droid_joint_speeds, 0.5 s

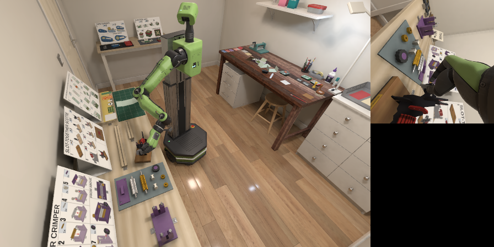R joints -4 62 94 -80 31, 397 -660 124, -35 -65 -67, 82 -56 12, 4, tips 15 33 124, 15 61 126, 6 43 74, -10 40 66. Torso joints 712. Base. Camera 1038 -883 940, -55 47 -69, 65 76 0

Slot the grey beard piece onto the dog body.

[0.08, -0.02, 0.09, -0.12, -0.07, 0.96, 0.000, 0.000, 0.000, 0.000, 0.000, 0.000, 0.000, 0.000, 0.000, 0.000, 0.000, 0.000, 0.000, 0.000, 0.000, 0.000]
